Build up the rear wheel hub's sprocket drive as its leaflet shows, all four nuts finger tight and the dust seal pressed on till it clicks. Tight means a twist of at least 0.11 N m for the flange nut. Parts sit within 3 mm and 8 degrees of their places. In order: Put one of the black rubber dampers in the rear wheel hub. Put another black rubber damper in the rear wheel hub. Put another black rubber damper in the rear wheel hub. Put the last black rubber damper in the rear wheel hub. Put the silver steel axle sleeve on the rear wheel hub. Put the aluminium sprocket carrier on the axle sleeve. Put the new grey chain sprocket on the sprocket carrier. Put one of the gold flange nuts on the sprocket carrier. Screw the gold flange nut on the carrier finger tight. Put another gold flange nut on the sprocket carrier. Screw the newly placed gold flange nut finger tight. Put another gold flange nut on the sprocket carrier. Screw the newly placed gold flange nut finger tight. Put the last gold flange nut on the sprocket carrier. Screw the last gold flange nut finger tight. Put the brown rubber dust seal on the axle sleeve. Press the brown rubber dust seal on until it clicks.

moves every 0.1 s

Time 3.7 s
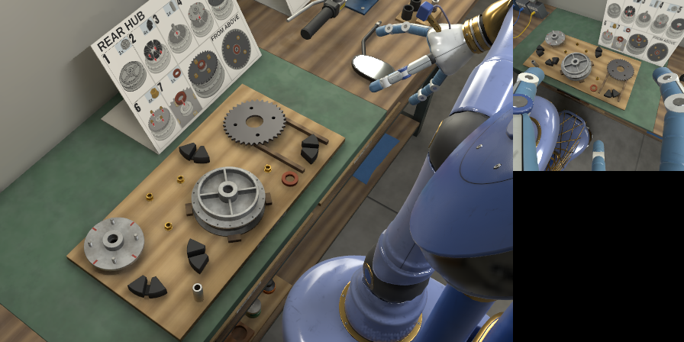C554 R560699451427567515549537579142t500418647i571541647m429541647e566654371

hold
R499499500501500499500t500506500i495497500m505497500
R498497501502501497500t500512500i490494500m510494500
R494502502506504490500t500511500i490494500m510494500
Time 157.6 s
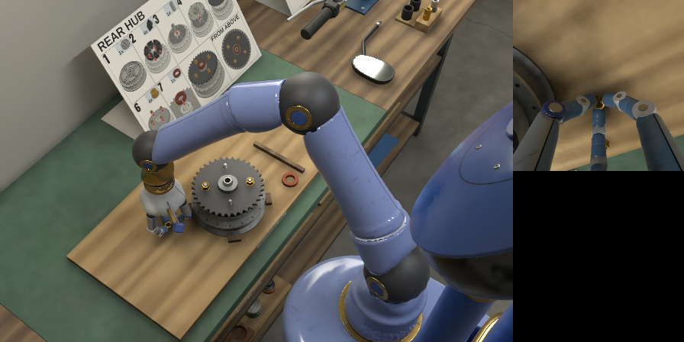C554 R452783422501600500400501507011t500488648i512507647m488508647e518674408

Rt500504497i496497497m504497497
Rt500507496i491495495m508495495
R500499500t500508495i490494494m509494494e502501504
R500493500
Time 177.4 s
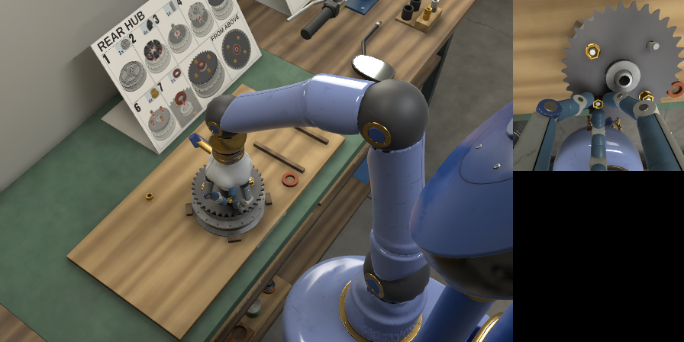C554 R486762424500600500591500543016t500484647i513508647m486508647e544657387

R500500500500443500500m499501499
R500500500500443500500i502501500
R500500500500443500500
R501500500500443500500
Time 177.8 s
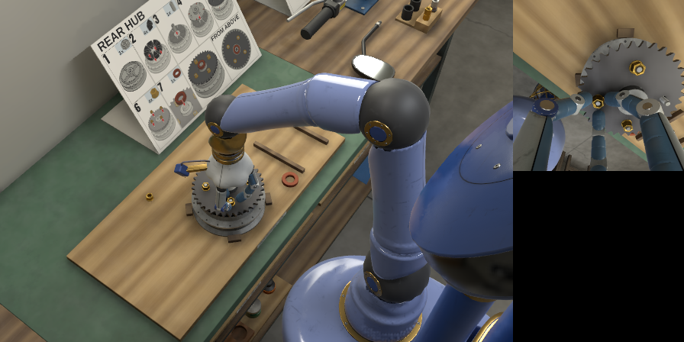C554 R486762424500600500525500597020t500482646i515509646m485509646e545657388

R500500500500443500500
R500499500500443500500e503501506
R500499500499443499500
R500500501499443499500
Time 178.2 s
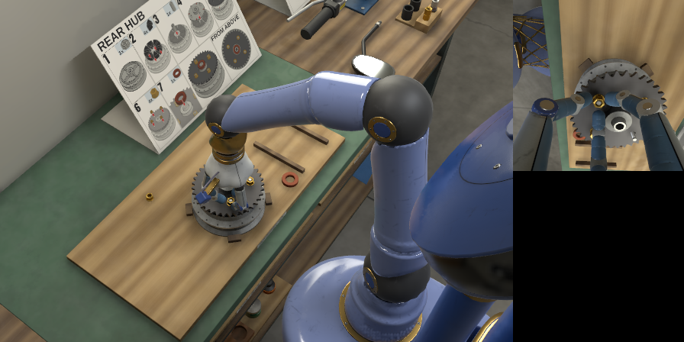C554 R486762424500600500451500587020t500482646i516509646m485509646e546657390

R500500500500443500500
R500500500500443501500
R500500500500443500500
R500500500500443500500
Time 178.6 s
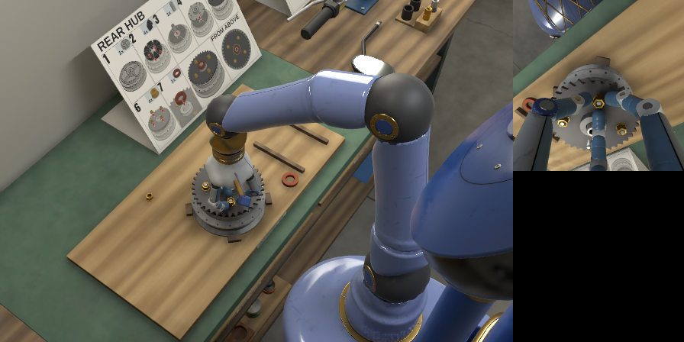C554 R486762424500600500400500507020t500482646i516509646m485509646e547657391

R500500500500443500500
R500500500500443500500
R500500500500442499500
R500500500500443499500e505502508
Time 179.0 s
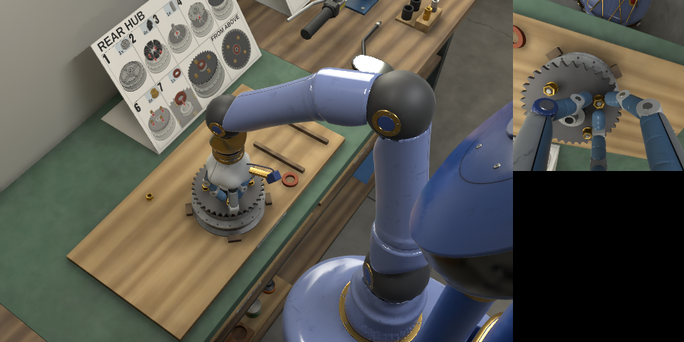C554 R486762424501600500431500428020t500482646i516509646m485509646e547657392

R500500500500443500500
R500501500499443500500
R500502500500443500500
R500501500500456500500
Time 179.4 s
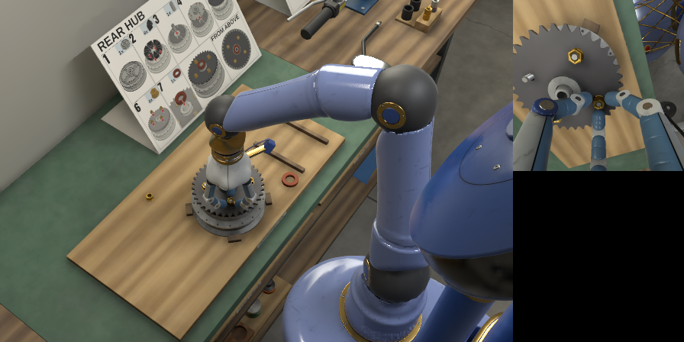C554 R486763424501600500512500401020t500482646i516509646m485509646e550658396

R501500500500480500500
hold
R500500500
hold
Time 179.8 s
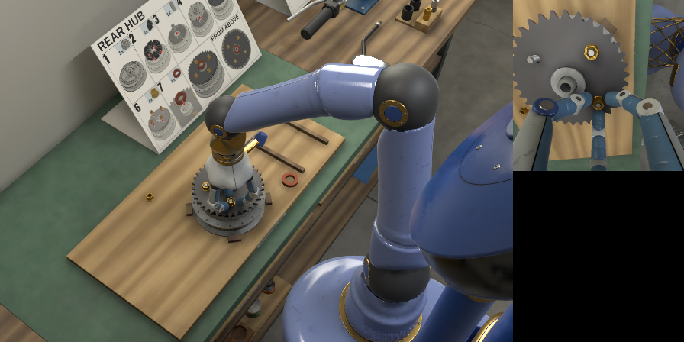C554 R486763424501600500530500404020t500482646i516509646m485509646e550659397

R500500500500501500500t500504500i496498500m503498500
R501500500500502500500
R501500500500516500500i496498500
R501500500500538500500t500504500i496497500m503498500
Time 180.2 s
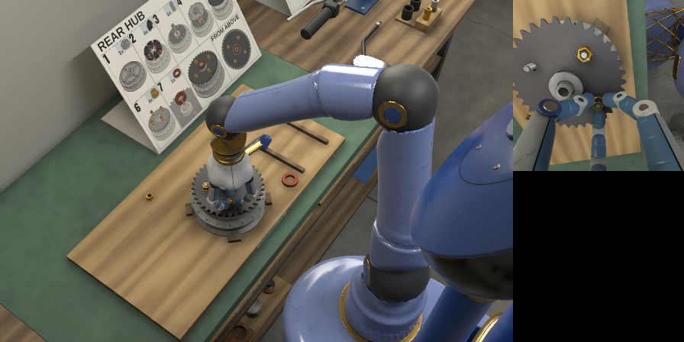C554 R486763424501600500511500401013t500486646i512507647m487508646e550658396

R500500500500552500500i496497500m499500500
R500500500500557500500t500499500i498499500
R500500500500557500500t500503498i495498497m505496497
R499500500500557500500t500506496i490496494m511492494
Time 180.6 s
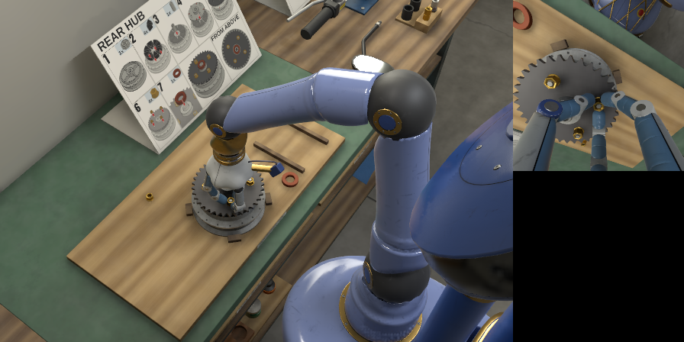C554 R486763424501600499432500427012t500487646i512505647m486509646e548658393

R499500500500557500500t500509496i487494492m514491493
R500499501500558500500m512492494
R500499501500557500500i487495493m509493495
R500499500500557500500i486496493
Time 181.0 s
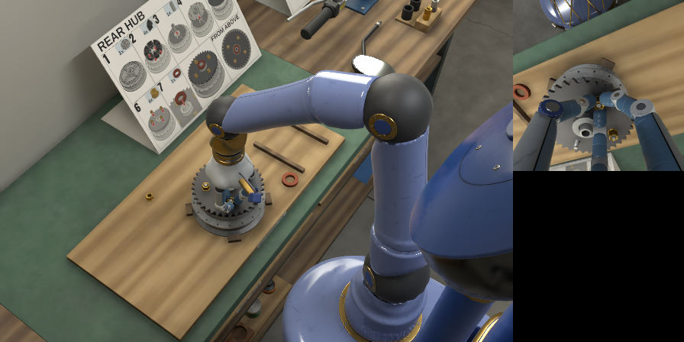C554 R486763424500600499400500506009t500488646i512503646m490508646e546657391

R500499500500558500500m508492494
R500500501500558500500
R500500501500557500500
R500499501500557500500
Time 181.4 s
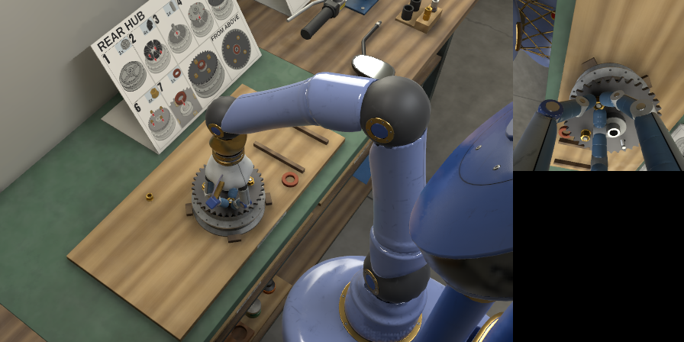C554 R486763424500600499433501574009t500488646i512503646m490508645e545657389

R500499501500557500500
R500499500500557500500
R500499500500557499500t500508496i486497493m508492495
R500500500501557499500
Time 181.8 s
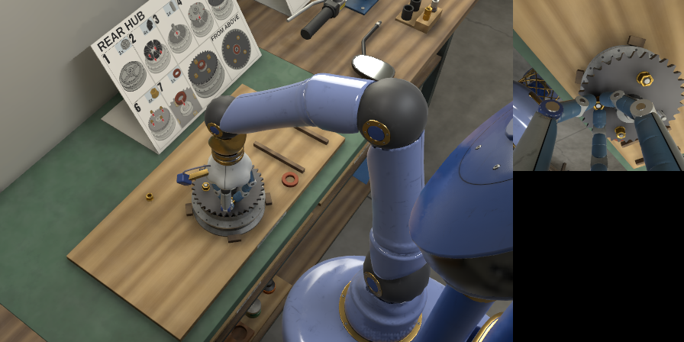C554 R486763424501600499524501597009t500488646i512504646m489508646e544657388

R500500500501557500500e501499500
R501499500500558500500
R501499500500558500500
R500499500501557500500
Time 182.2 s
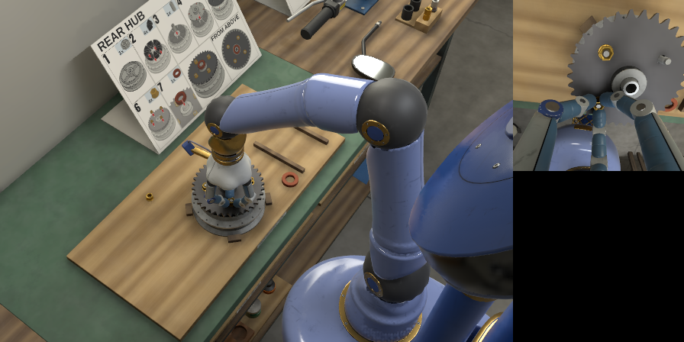C554 R486763425501600500590500543009t500488646i511504646m489508646e544657388

R500499499500556500500
R500499499500557500500
R500499499500544500500
R499499499500521500500
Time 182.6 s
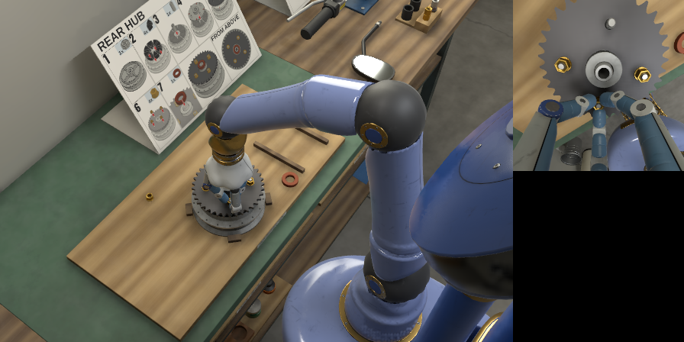C554 R486763425500600499596499473009t500488646i511504646m489508646e543657387

hold
Rt501508496m508491494
hold
R500499500500499500500t500504498i493498497m504495497
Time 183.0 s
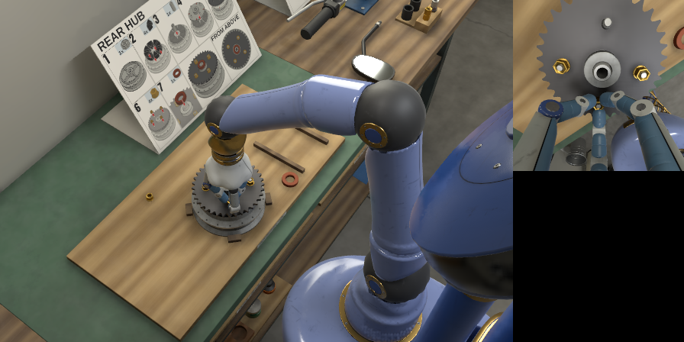C554 R486763424501600499596499472009t500488646i511504646m489508646e543657387

R501498500500497500500t500499500i499500500m500501500
R501498500500485500500i501501500m499501500
R501498500500464500500t500499500i501501500m499501500
R500498500500450500500t500499500i502501500m499501500
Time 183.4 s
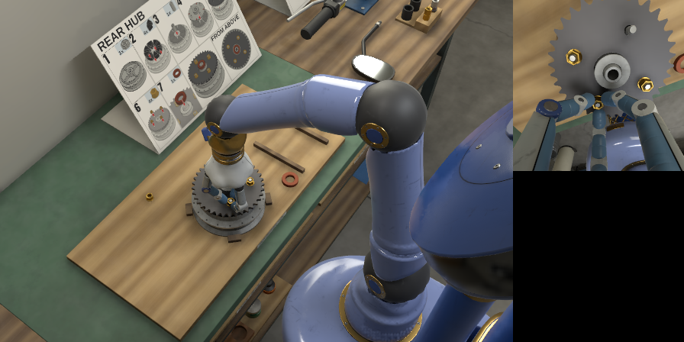C554 R486763425501600500600499509014t500485646i513505647m487509646e544657387

R500499500500445500500t500498500m498501500
R501499500500444500500t500498499i502501499
R501500500500445500500m500500499
R500500500500446500500i502502500m501500500
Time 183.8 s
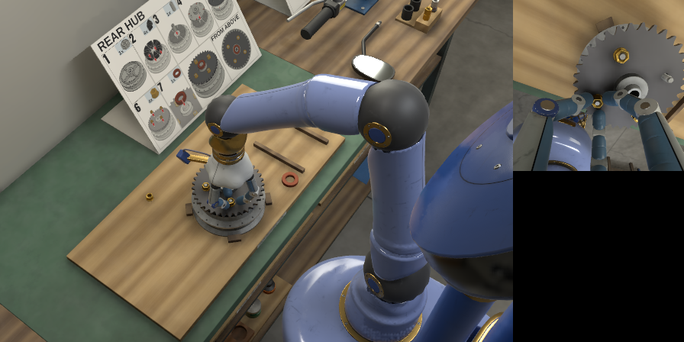C554 R486763424501600500559499581017t500483645i515506646m486509646e544657387

R500500500499445500500t500499500m499500500
R500500500499445500500t500499501i501502501
R500500500500445500500i500502500
R500500500500445500500e504501505
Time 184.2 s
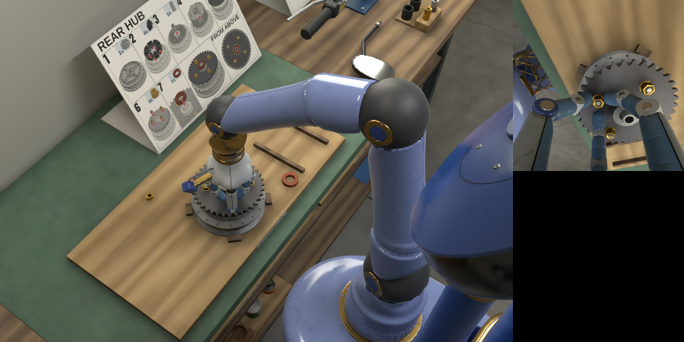C554 R486763424501600500479500598020t500482646i516508647m485509646e545657388

R500499500500445500500
R500499501500446500500
R500500500500445500500
R500500500499445500500
